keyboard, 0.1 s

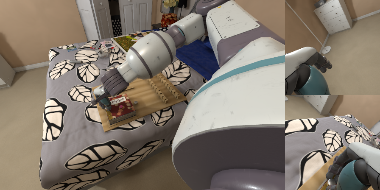R -195 527 442, 1 100 0, -69 1 73, 13, tips 21 39 153, 34 72 155, 9 73 155. L -712 224 -61, 0 100 0, 87 0 -50, 119, tips 22 14 152, 30 -130 154, 6 -130 154. Base. Head -60 45. Camera 1298, 0 71 71, 100 0 0

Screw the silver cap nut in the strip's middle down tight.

R> x13 thumb 1 5 -2 index 0 -3 -1 middle 0 -3 -2
